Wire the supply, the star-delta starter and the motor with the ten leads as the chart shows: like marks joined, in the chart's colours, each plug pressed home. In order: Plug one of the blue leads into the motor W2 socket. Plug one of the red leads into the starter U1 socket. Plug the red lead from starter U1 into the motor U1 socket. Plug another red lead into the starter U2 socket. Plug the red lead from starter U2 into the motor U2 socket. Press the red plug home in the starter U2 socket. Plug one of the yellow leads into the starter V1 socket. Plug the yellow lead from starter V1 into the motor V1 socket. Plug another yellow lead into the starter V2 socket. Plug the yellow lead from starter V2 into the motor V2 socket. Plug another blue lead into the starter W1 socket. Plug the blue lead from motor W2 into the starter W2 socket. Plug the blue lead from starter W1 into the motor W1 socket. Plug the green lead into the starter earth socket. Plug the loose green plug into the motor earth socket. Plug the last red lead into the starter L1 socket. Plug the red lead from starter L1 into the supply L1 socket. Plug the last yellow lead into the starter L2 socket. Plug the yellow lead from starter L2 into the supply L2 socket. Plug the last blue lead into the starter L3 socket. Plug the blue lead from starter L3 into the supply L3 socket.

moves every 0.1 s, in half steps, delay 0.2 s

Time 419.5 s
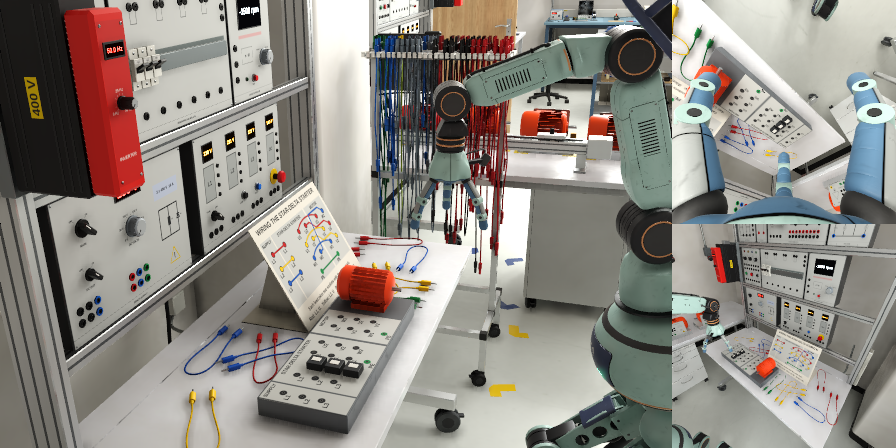C521 R557632597500600500491500400142t500418647i571541647m429541647e641547591

hold
B502498499
B508494496
B517489492
B525483488
B532478484
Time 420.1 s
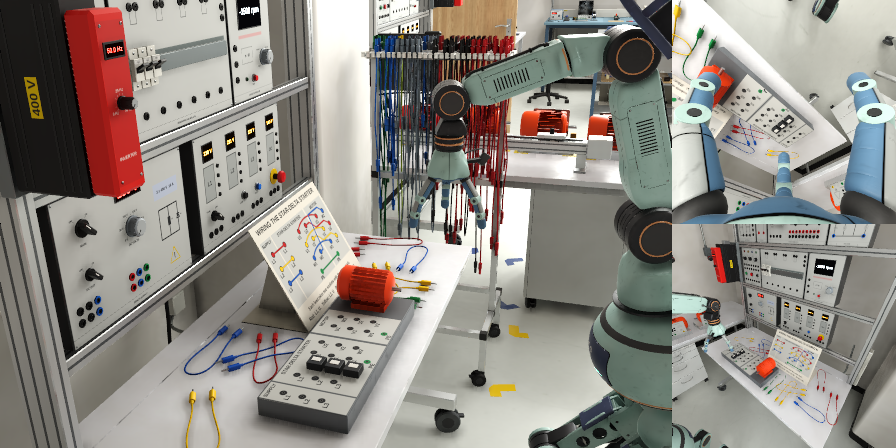C521 R555631600500600500489500401142t500418647i571541647m429541647e638547594

B539473481
B544469479
B548466477
B551465475
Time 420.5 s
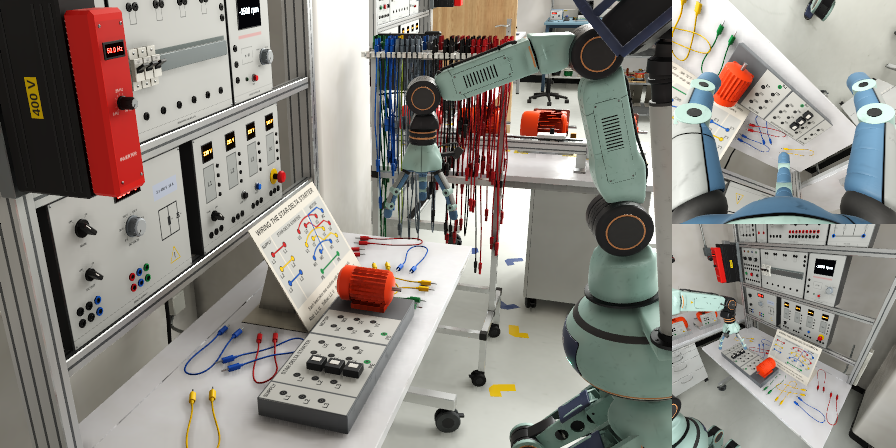C521 R543631616500600500485500401142t500418647i571541647m429541647e628547604

B552464474
B551463475
B551463475
B548466476
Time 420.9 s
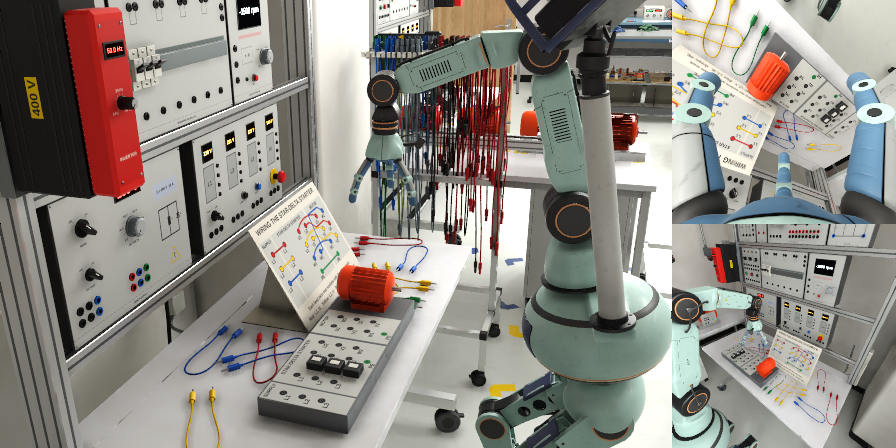C521 R522632646500600500476500403142t500418647i571541647m429541647e604547629

B545469478
B540472480
B534476483
B527481487
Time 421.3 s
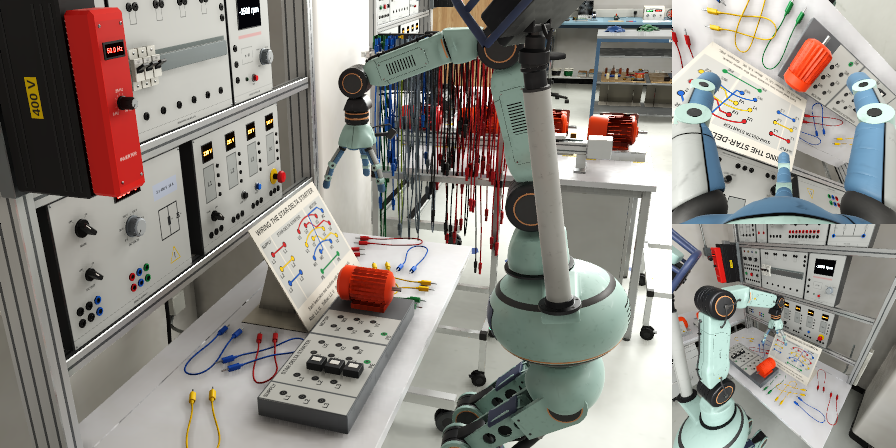C521 R509632669500600500471500404142t500418647i571541647m429541647e591547644

B519487491
B512492494
hold
hold
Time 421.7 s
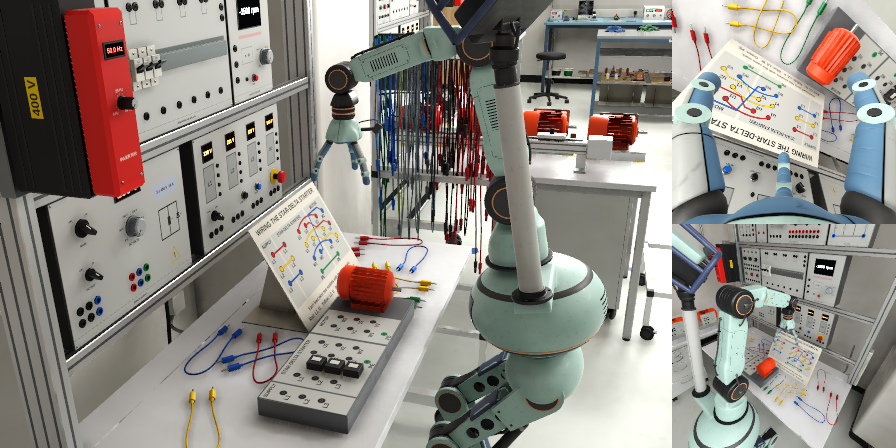C521 R502632684500600500467500406142t500418647i571541647m429541647e582547657

hold
hold
hold
hold
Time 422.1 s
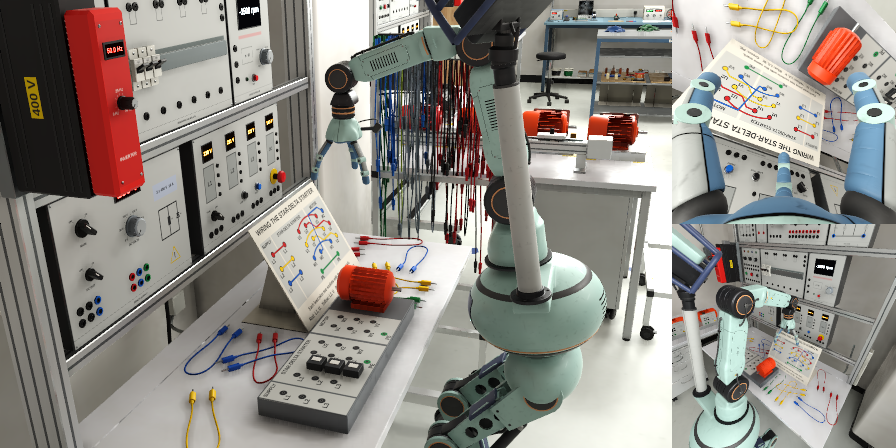C521 R502631683500600500467500406142t500418647i571541647m429541647e582547658

hold
R489512480t500502500i498499500m502499500
R477524458t500512500i490494500m510494500
R463538435i490494500m510494500
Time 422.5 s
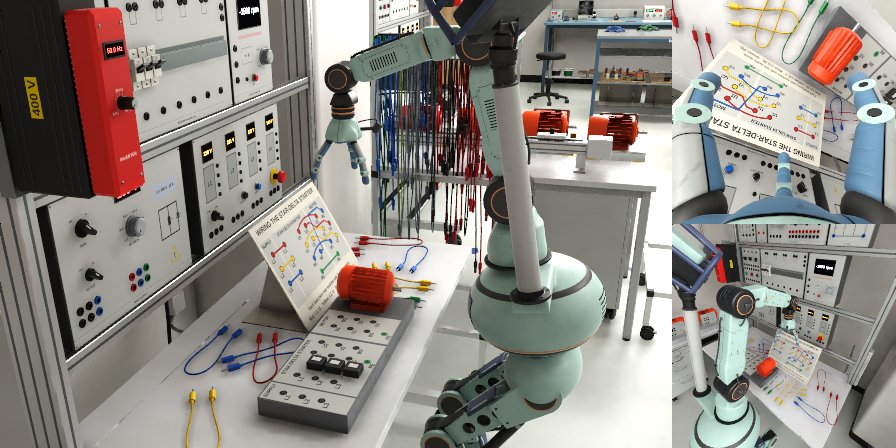C521 R502632683500600500467500406142t500418647i571541647m429541647e582547658

R454550417t500510499i491495499m509495499
R448554409t500507499i491495499m509495499
R446554407t500506500i490495500m510495500
R446554407t500506500i489494500m511494500
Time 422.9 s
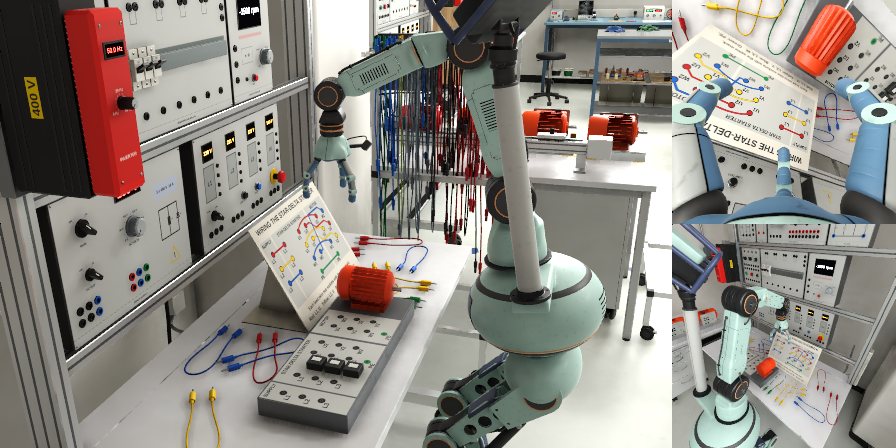C521 R492642665501600501467501406118t500432646i558533647m442533647e572550658

R448554409t500506500i489494500m511494500
R448556409t500507500i490494500m510494500
R446556409t500508500i490494500m510494500
R446554409498498501500t500508500i490494500m510494500
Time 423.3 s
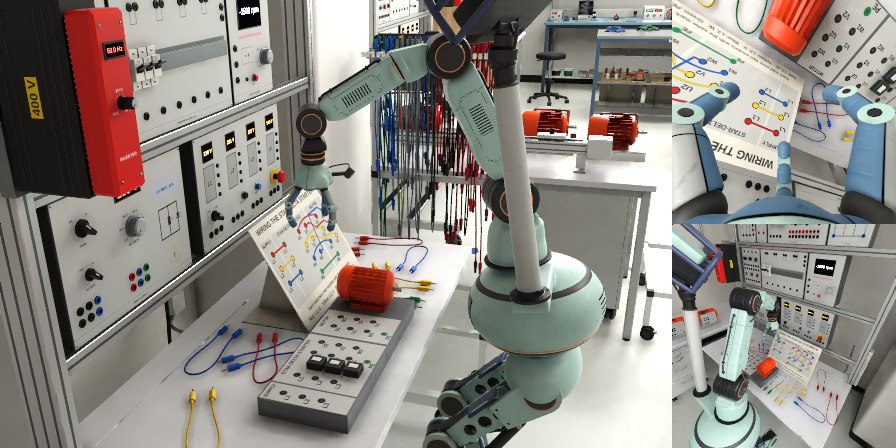C521 R482653648501600501467501406097t500439646i547527647m453527647e562554655

R445556411498492501500t500509500i490494500m510494500
R445556413498472499500t500509500i490494500m510494500
R443558412498452499500t500511500i490494500m510494500
R442562416498446499500t500512500i490494500m510494500
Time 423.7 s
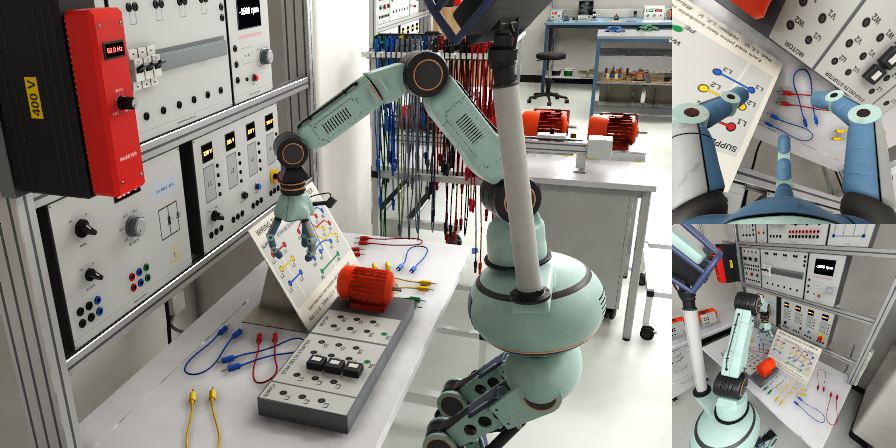C521 R471665628501600500472501404072t500449646i535520647m465520647e548563647

R440566422498446499500t500512500i496497500m504497500
R435570431498448501500t500512500i496498500m504498500
R433572436497452503500t500502500
R432576442496454505500t500507498i487493496m513493496
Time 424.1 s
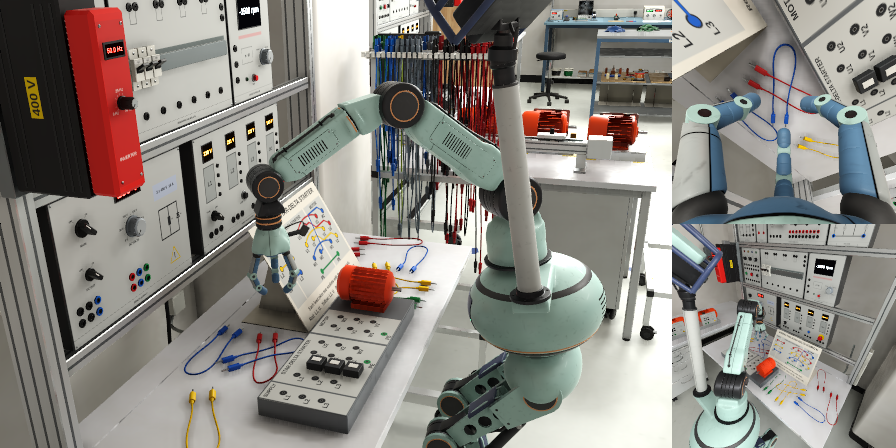C521 R456680608503600501516500401047t500465647i526515647m474515647e529583634

R429580445496454507500t500505500i499500500m501500500
R431582452497456510500t500509498i491495496m509495496
R434582455497458512500t500501501i506503502m495503502
R453566469497470510500t500500501
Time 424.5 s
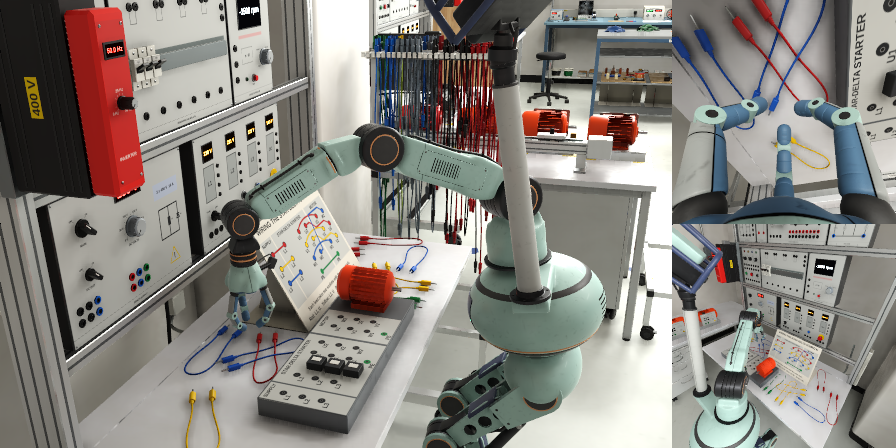C521 R442697595500600499548499413033t500472646i520512645m480512645e518606626

R474546484498486506500i506503502m494503502
R487524494499496504500
hold
R498502501
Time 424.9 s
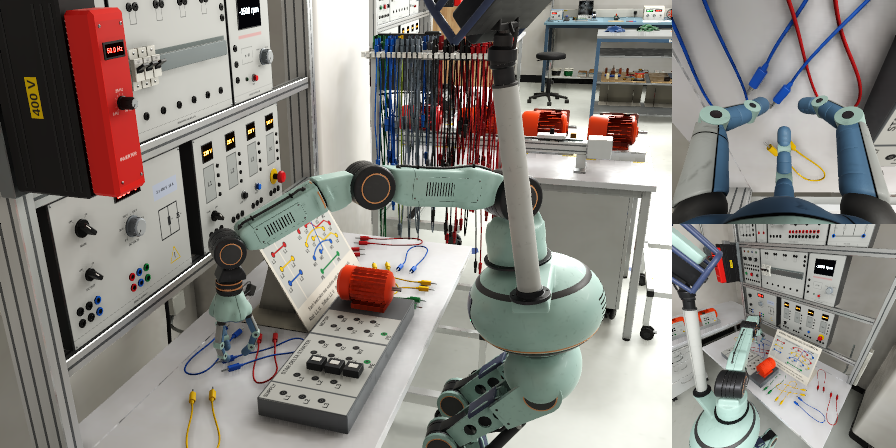C521 R435708590496600498560500420039t500472647i524514646m477514646e515621622

hold
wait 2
Rt500494500i491495500m509495500
Ri492495502m508495502
Ri492495502m508495502
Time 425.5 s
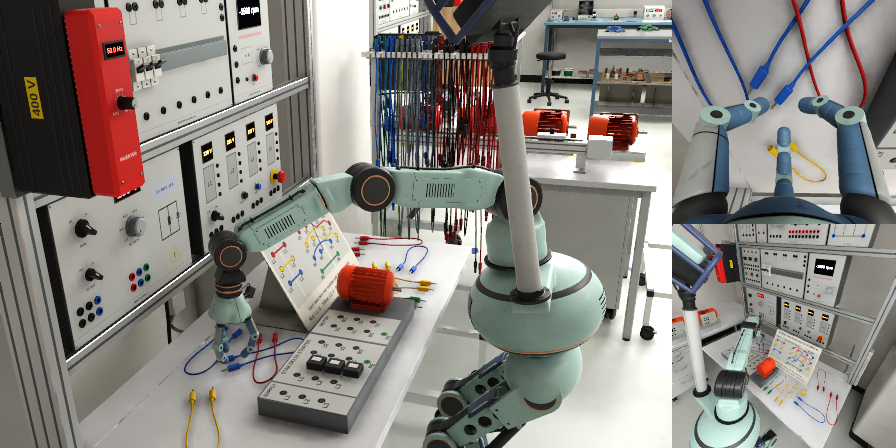C521 R435708590496600497560500420039t500472647i524514646m476514646e515621622

Ri491495501m510494500
Ri490494498
hold
hold
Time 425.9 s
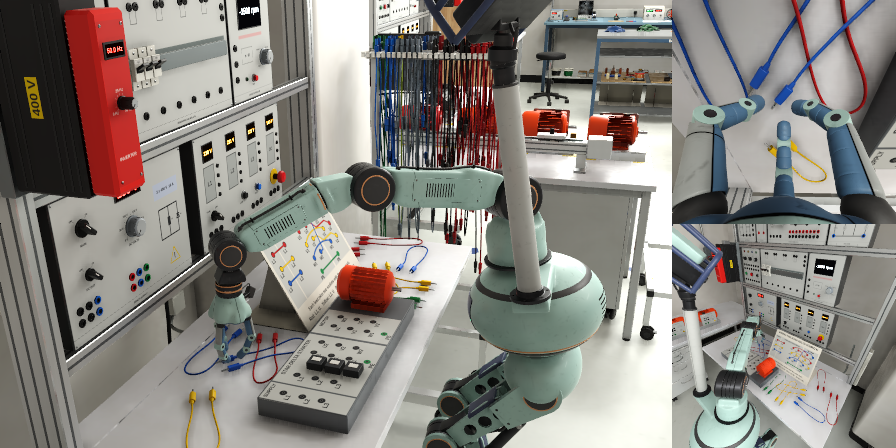C521 R435708590496600497560500420030t500466647i515509649m485508648e515621622

Rm501499499
hold
hold
R519514506500498500500
R535530510500496500500
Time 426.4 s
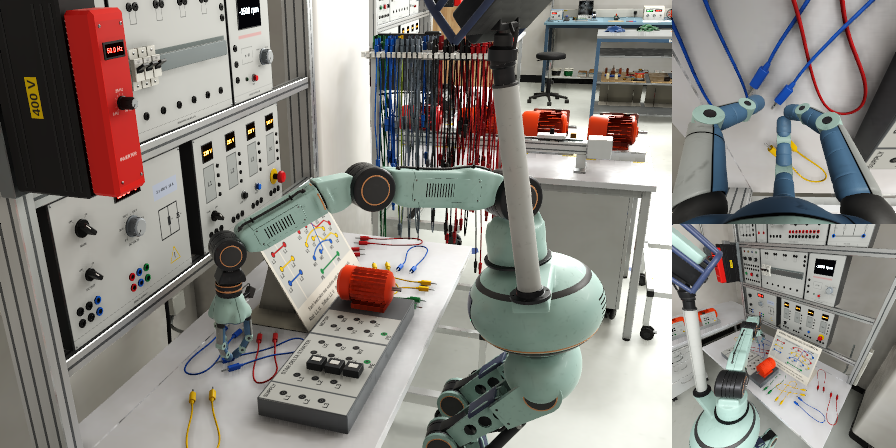C521 R435708590496600497560500420019t500466647i507504646m491505647e515621622

R527534508
R510534503
R500530500
R500520500
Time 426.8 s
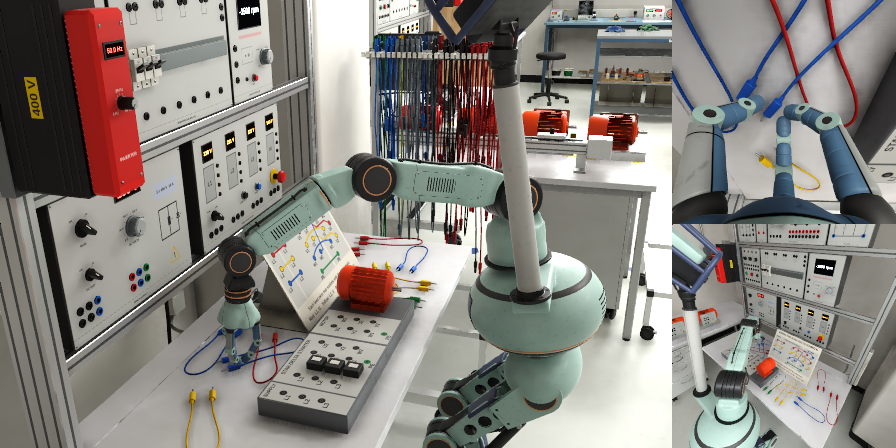C521 R440713592496600497561501421019t500466647i507504646m491505646e516616623

R500508500
hold
Ri500501501
Ri500501502
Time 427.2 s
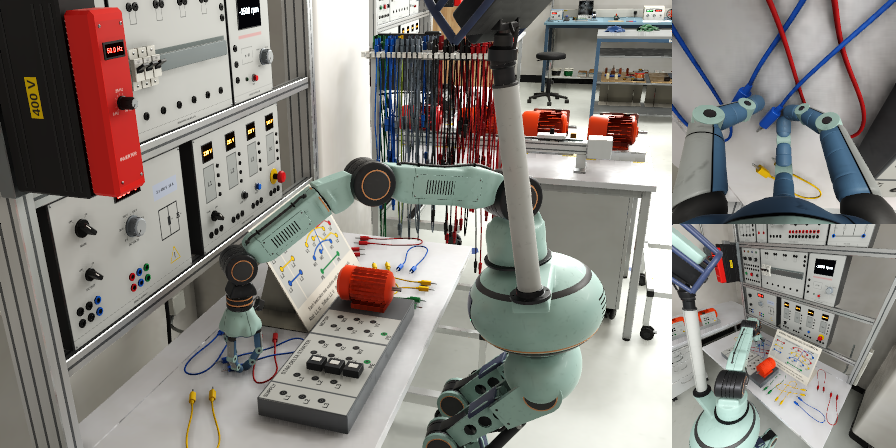C521 R440718592496600497561501421018t500467647i507504646m491505646e515619623

R500504500
R500506500
R500510500i501502502
Ri502502501
Ri503503501
Ri504504501
Ri505504502
R500510500t500505500i497498500m504498500
Ri497498501
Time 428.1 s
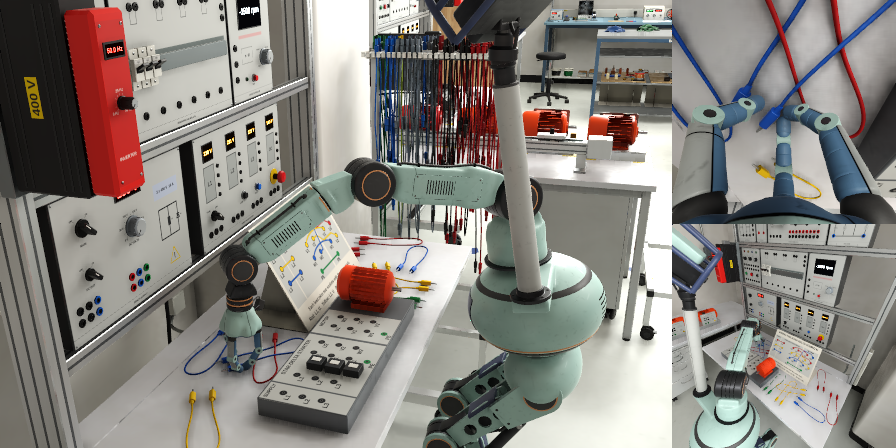C521 R440718592496600497561501421018t500467646i507504646m491505646e515619623

Rm504498500
Rt500505500m504498500
Rt500505500
Rt500505500
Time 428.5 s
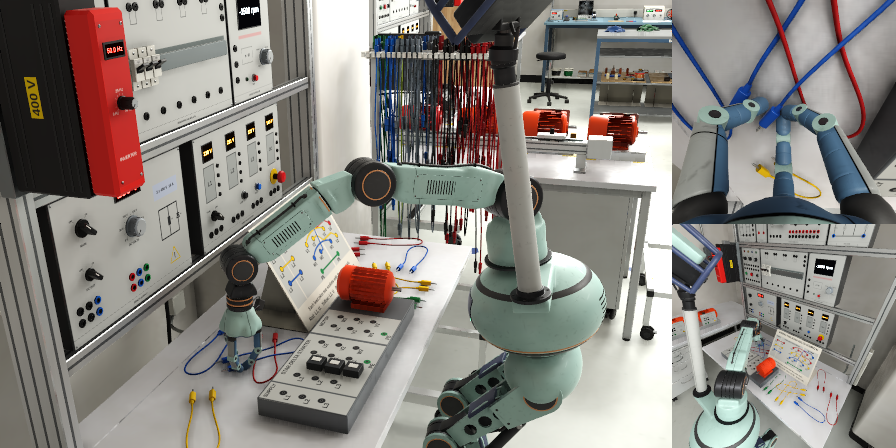C521 R440717591495600497561501421012t500472646i505502647m493503647e515619623

Rt500505500
Rt500505500
Rt500501499i496499498m505498497
Rt500505498i490496495m510495495
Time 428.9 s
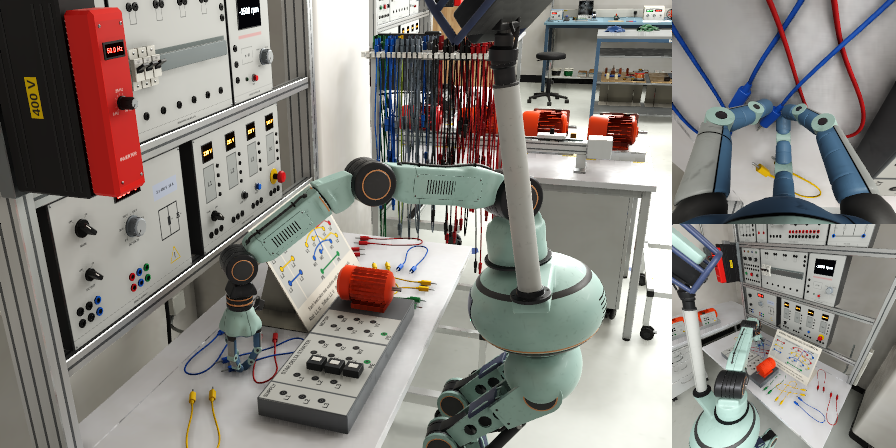C521 R440717591495600497561500421008t500477647i506502647m493503648e515619623

Rt500508496i486493491m515492490
Rt500510496i484492490m517491490
Rt500510496
hold
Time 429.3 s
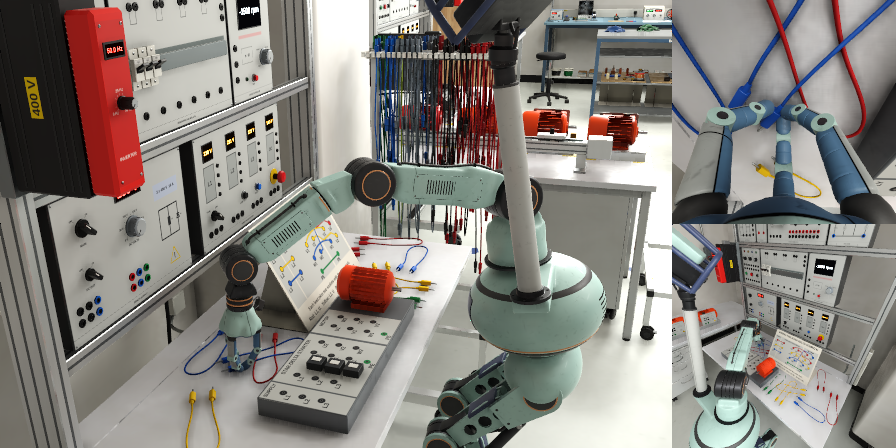C521 R440717591495600497561500421006t500479646i505501646m494502647e515619623

R501512502
hold
hold
R501510502
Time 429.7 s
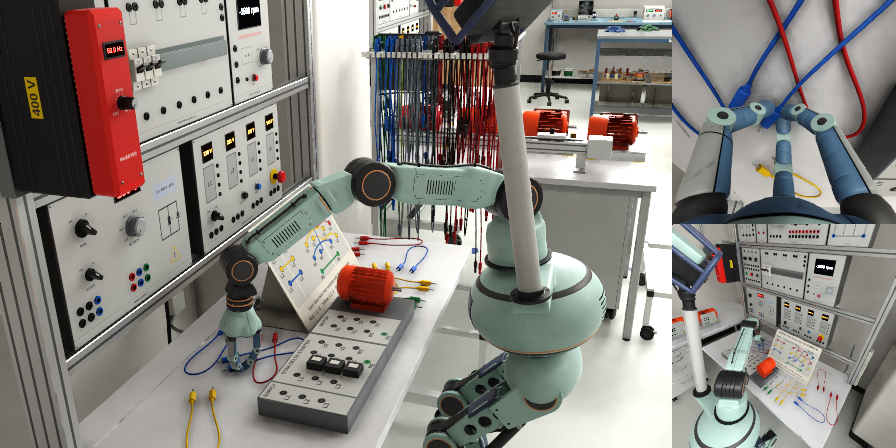C521 R440717591495600497561500421006t500479646i505501646m494502647e515619623

R501506502
R501502502
R501498502
R499492502
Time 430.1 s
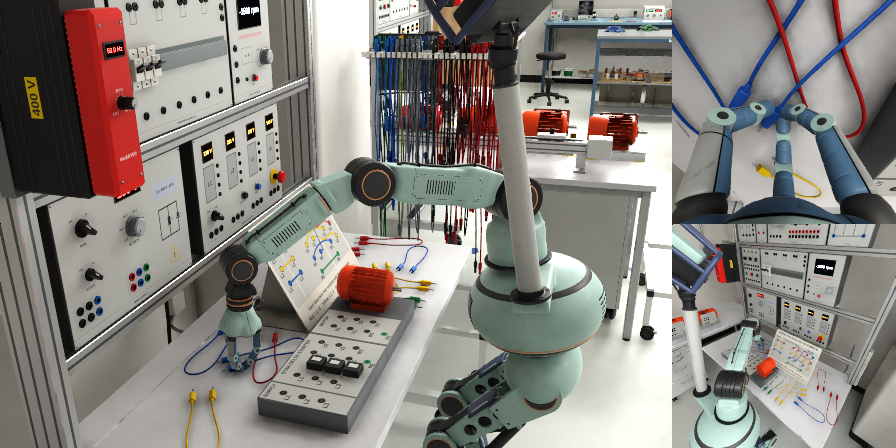C521 R440717591495600497561500421006t500479646i505501647m494502647e515618623

R500484500
R500476500
R500470500
R500468500
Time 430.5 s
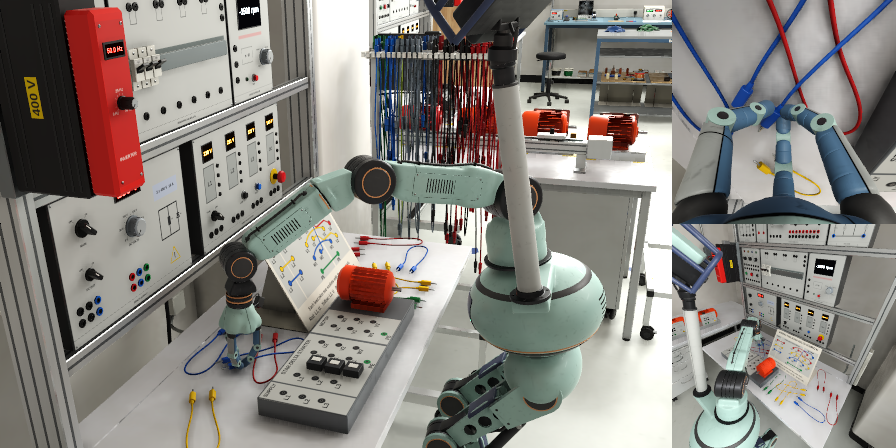C521 R440715592496600497561500421006t500479646i505501647m494502647e515617623

R500470500
R500480500
hold
hold
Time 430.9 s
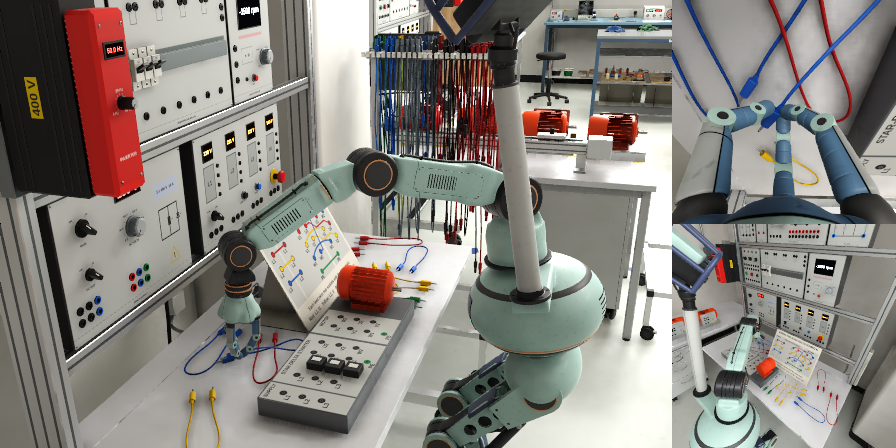C521 R440708592496600497561500421006t500479646i505501647m494502647e517612624

hold
R500486500498506501500t500515494i478490485m522488484
R501470502491516502500t500517492i476489482m524487481
R507462506480534503500i476488482m525487481
R510462509472550502500t500517492
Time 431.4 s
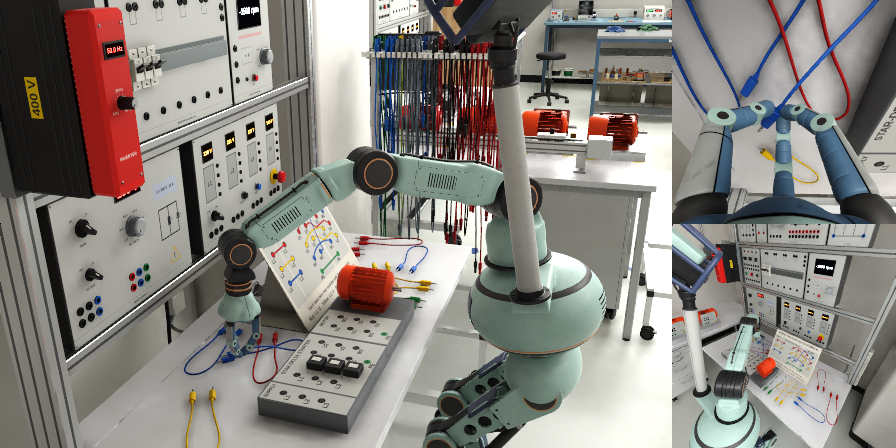C521 R440706592495600496559499419005t500480646i505500647m494502647e517609625

R509460511470558502500
R512460510468560501500
R514460510470560502500m525486481
R514460510473560500500
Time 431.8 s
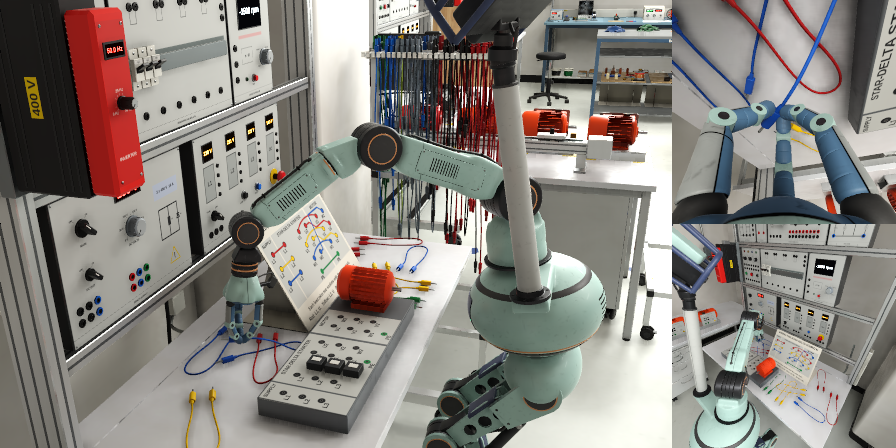C521 R441699593490598481530485406005t500480646i505500646m495502647e520598631

R514460510473562500500
R516462511475562501500
R517462511475560499500
R519460512475562499500
